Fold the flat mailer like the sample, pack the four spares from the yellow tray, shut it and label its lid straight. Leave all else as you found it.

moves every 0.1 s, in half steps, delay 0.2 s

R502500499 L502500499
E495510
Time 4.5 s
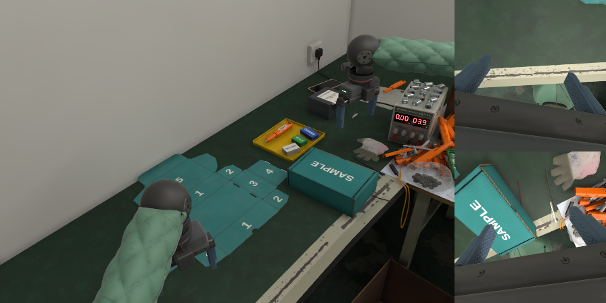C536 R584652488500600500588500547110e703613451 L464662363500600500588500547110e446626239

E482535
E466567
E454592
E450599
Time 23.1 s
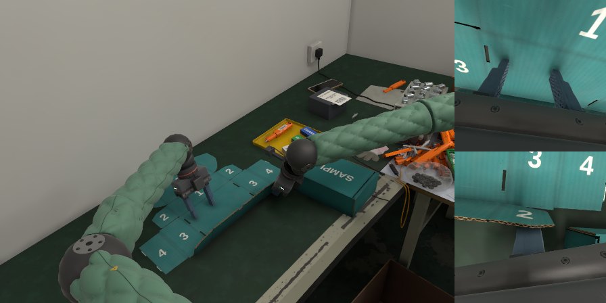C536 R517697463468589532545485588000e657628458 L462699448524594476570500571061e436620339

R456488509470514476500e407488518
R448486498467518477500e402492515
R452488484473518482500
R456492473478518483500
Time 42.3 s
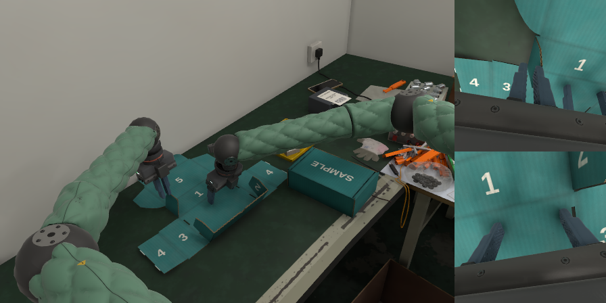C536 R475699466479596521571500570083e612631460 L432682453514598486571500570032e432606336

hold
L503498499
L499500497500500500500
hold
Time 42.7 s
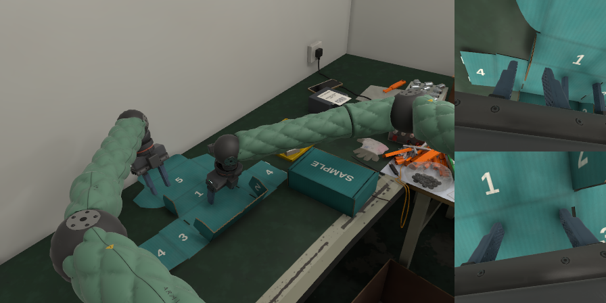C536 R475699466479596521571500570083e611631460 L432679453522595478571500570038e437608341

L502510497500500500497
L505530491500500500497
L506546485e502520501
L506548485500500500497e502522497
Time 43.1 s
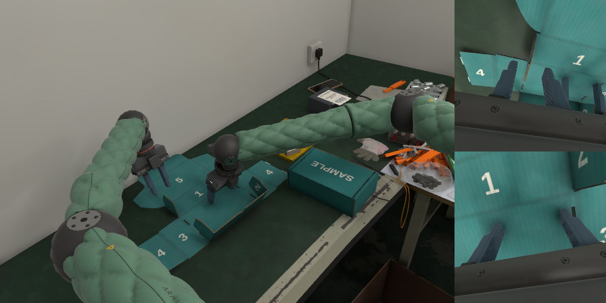C536 R475699466479595521571500570083e612631460 L433682453522595478571500570035e437610341

L506536490
L506520494500500500497
hold
L501500498500500500497
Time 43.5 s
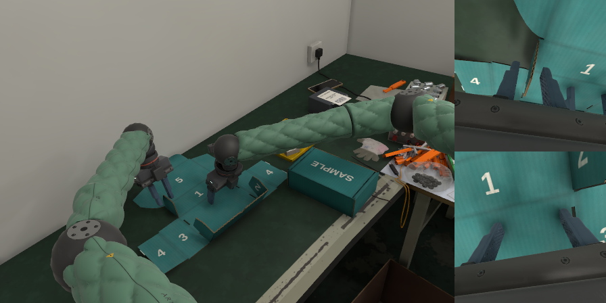C536 R475699466479596521571500570083e612631460 L434690451522595478571500570029e436613340

L499500497
L499500497500502500497
hold
L501500498500500500497
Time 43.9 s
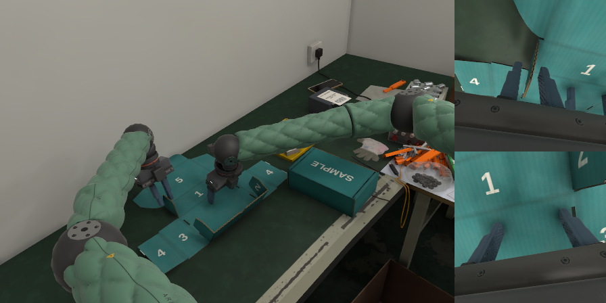C536 R475699466479595521571500570083e612631460 L434690451522595478572500570023e436613340

hold
L499502497500500500497
hold
L501500498500500500497
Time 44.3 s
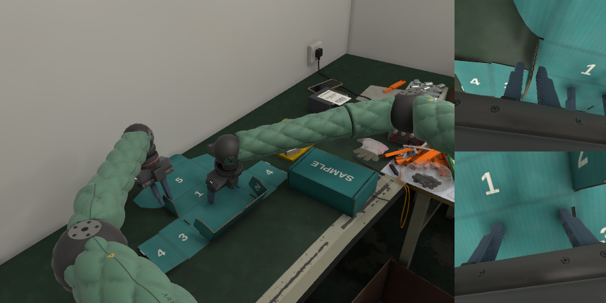C536 R475699466479595521571500570083e612631460 L434690451522595477572500570017e436613340

hold
L501500498502500501497
hold
L499500497500500500497
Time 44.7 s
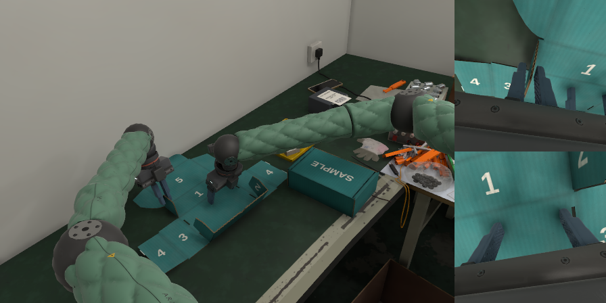C536 R475699466479595521571500570083e612631460 L434690451521595477572500570011e437613340

hold
L499500497501500498497
hold
hold
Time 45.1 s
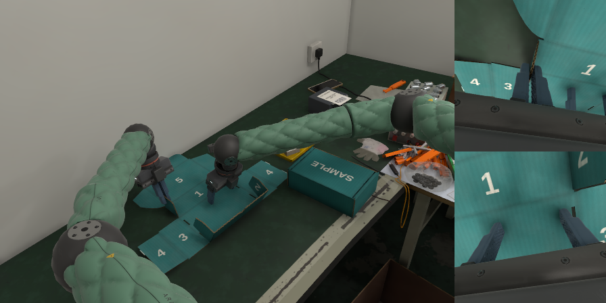C536 R475699466479595521571500570084e611631460 L435690451522595478572500570002e436613340

L498498495500500504500
L502494492504500509500
L507490488511500513508
L515484481519500520500
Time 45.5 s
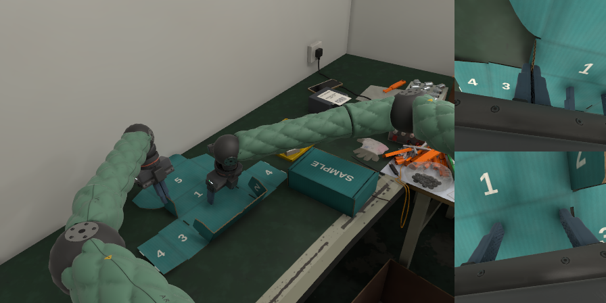C536 R475699466479595521571500571084e611631460 L435689451519596481571500570002e434612338

L524480474525500525500e452460443
L528480470527502529500e455456442
L534484469529502530500e460456445
L536492465532502529508
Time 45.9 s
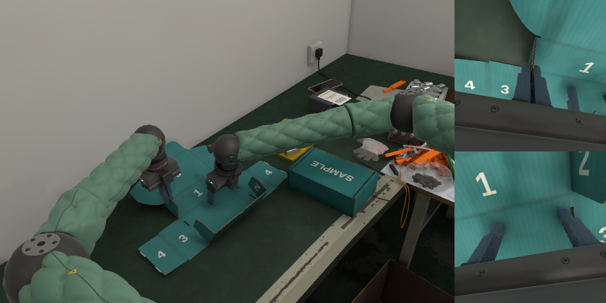C536 R475699465479596521570500571084e612631460 L439686447500600499571500570003e424603325

L537498463532502529500
L536508465532502529500
L538516466532502529500
L533524470528502527500
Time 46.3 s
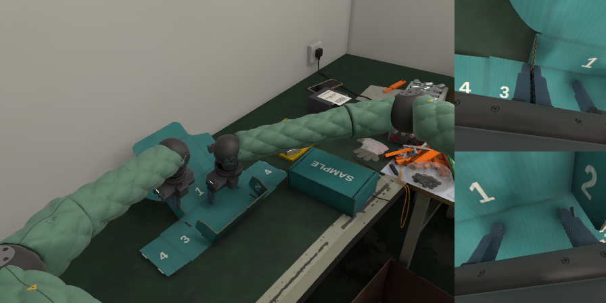C536 R475699465479596521571500571084e612631460 L445685440477594523571500570003e417596314

L528528475524502523500e498510496
L521528480516502516500
L514524487508502509500
hold
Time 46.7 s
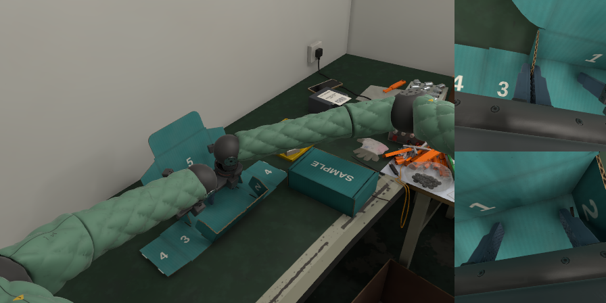C536 R475699465479596521571500571084e611631460 L450688435460583540571500570003e415596311

hold
hold
R509464492502482497500
R520416481507464492482
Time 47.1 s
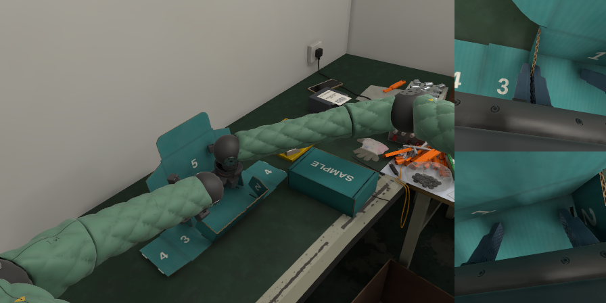C536 R475699465479596521571500571084e611631460 L451689435459581541571500570003e415597311

R531390478508448491500
R539404481505436487500
R543438490503424483500e531450511
R548472497498414478500
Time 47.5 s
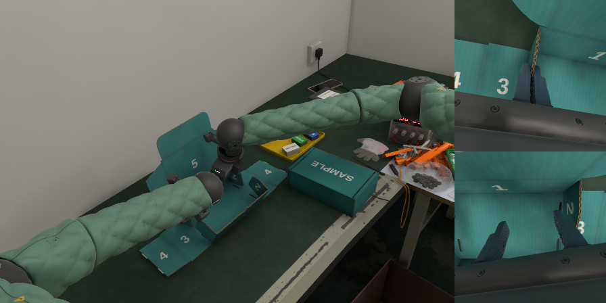C536 R481680462479596518540492591066e618620463 L451690435459582541571500570003e415597311

R551486499497410477500
R552488502497410477500
R553488500498410478500e512476502
R552494502498414478500
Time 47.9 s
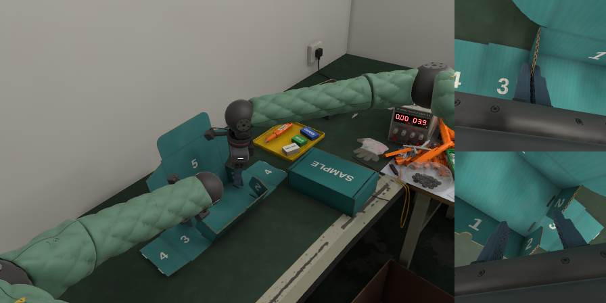C536 R491676462486599506482491598066e623615464 L451690434459582541571500570002e415598311

R540516502498432483500
R527538501498452487500
R514534499499476493500
R503516499
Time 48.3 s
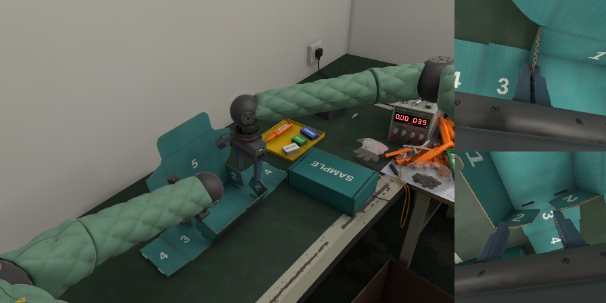C536 R501679462499600500429500570066e627612464 L451690435459582541571500570002e415598311

R489506507502500501500
R478504518503500502500
R474504522506500506500
R477504521510500510500
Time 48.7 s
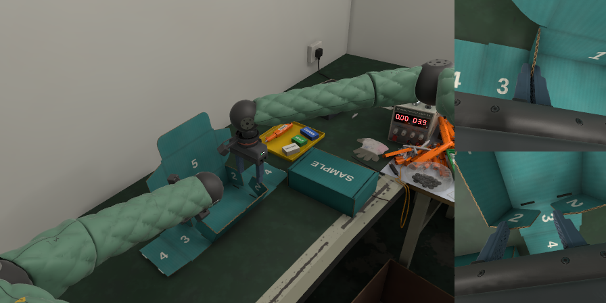C536 R499681465499600501427499568066e625613464 L451690435459582541571500570002e415598311

R477506521514500515500e500500500
R478508518514500515500
R487514511498500499500
R496520502481500480500
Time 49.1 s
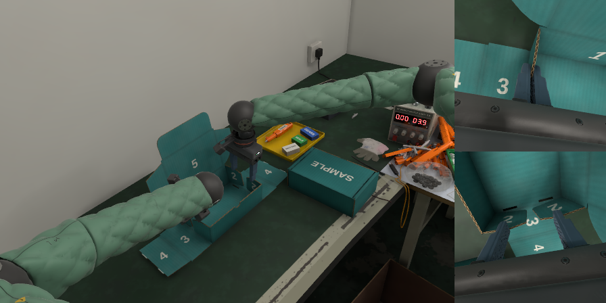C536 R494682469491599508427488567066e624613464 L451690435459582541571500570003e415598311

R498516499485500482500
hold
R502518501498500499500
hold
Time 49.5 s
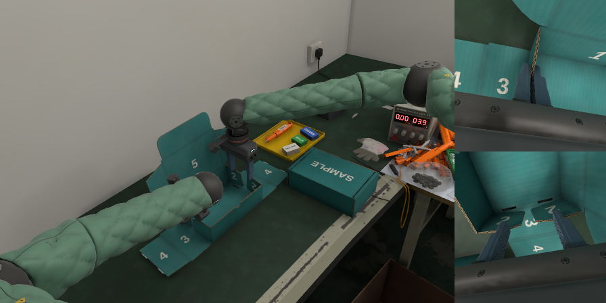C536 R493682470500600501427499568065e619614464 L451690434459582541571500570002e415598311

R501518498
L500502500500500500500
hold
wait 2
L501500498500500500500
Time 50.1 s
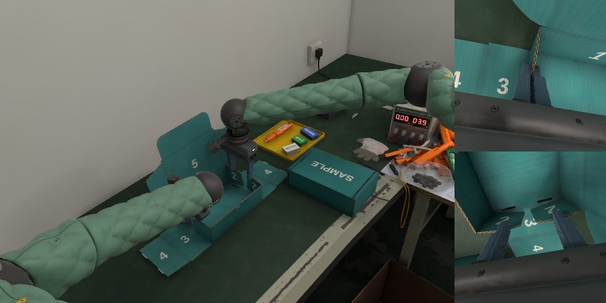C536 R493682470499600501427498568065e619614464 L451690434460582541571500571002e415598311

hold
hold
hold
L501500498500500500517
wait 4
L512476486500502500500
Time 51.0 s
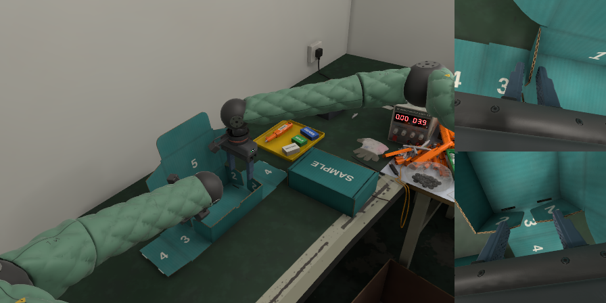C536 R493682470499600502427498568065e619614464 L451690434460582540571500571019e415598311

R502518497497500498480 L530440467500502500480
L509438448e483462461
R504520493 L461468434496500495500e470472430
R505520491498498496500 L426500428486498485500e467488419
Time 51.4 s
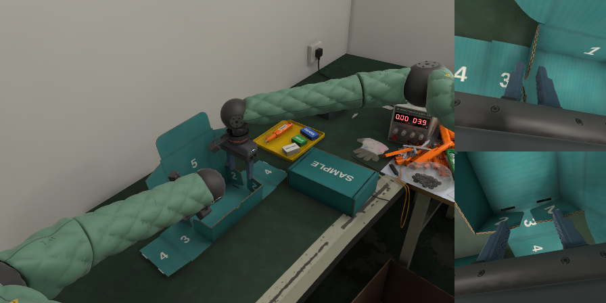C536 R493682470498600502427498568065e619614464 L454683431460582541572500570019e414595308

R505512491 L421520425474496474500e472498424
R505512491 L423528424465496464500e477506434
L427532426461496459500e482516446
L433536432463496463500e487528463
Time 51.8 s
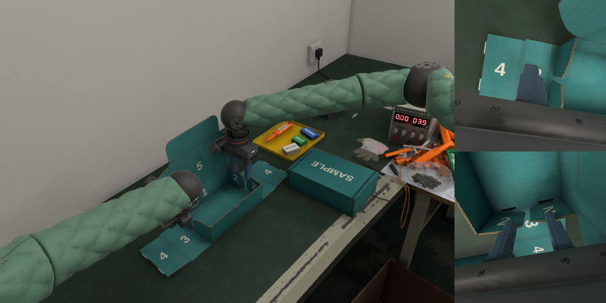C536 R494683470499600501427499568045e619614464 L442681417469590531571500571000e408590292

L444546441468496468500e493534480
L464560459477496476500e498538499
L485570482488498489500
L500552500500500496500
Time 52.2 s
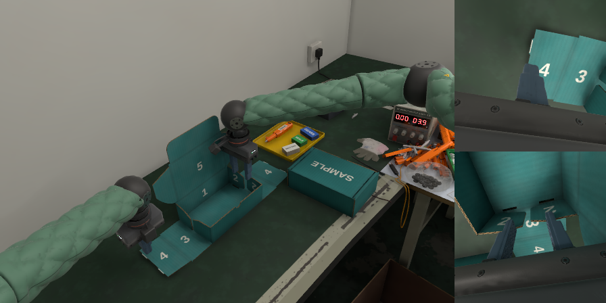C536 R494683470500600501427499568045e619614464 L428689402495600505569500573000e405595282

L509522508508500493500
L512488511514500487500
L515466513519500483500
L518458517520500481500
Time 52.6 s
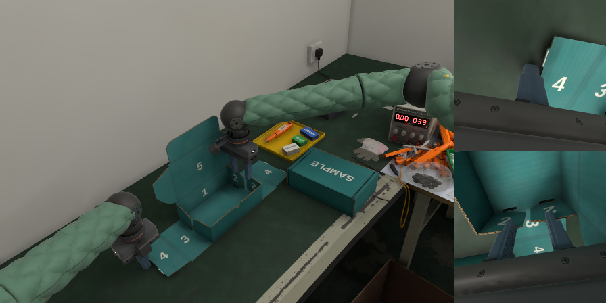C536 R494683470500600501426499568045e619614464 L426699401504600504568494573000e404602281

L522458522522500482500e495510476
L530468528518500485500e499510497
L537480537511500488500e505510516
R505512496 L537494537509500492500
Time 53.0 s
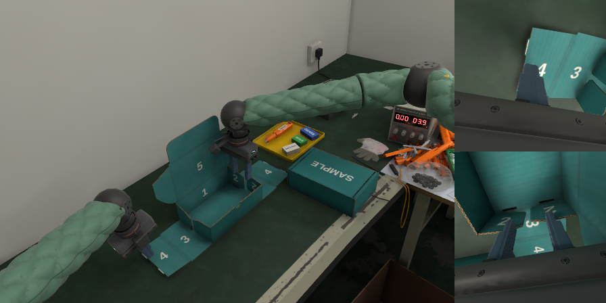C536 R494683470500600501426499568045e619615464 L430691405517597519566475571000e403604275

L528508527507500495500
L519528515505500496500
L510536510
L507534504499500502500
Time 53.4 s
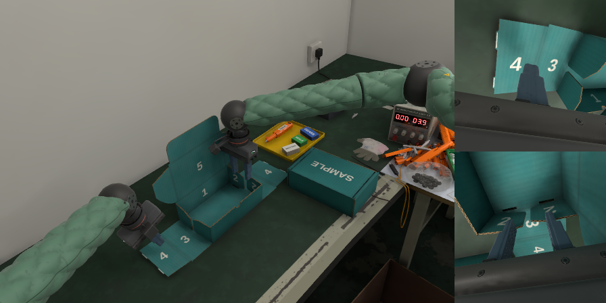C536 R494683470500600501426499568045e619613464 L437691412523594525564467569000e404607279

L503518502495500504500
L504490505492500507500
L509464508490500510500e508462539
L519450515493498517500
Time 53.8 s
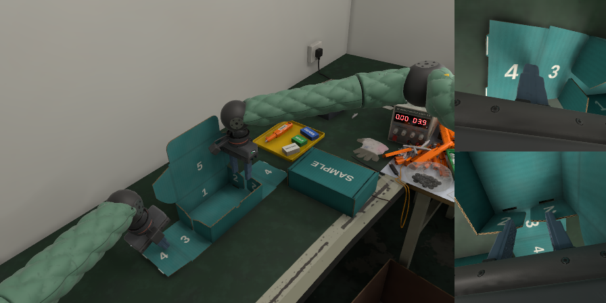C536 R494683470500600501426499568045e619613464 L438696414522595523565469570000e405608283

L524448523500496525500
L527452529513494526500
L532462532522494522540
L526474524518494513540
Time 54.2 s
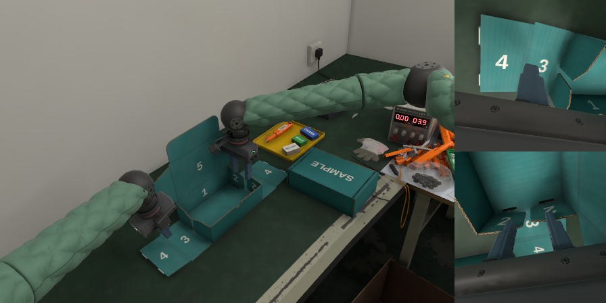C536 R494683470500600501426499568045e619614464 L441687417510598520567479572000e406599289

L514488512509498505540
L503500502503500499540
L501502498501500498530
hold
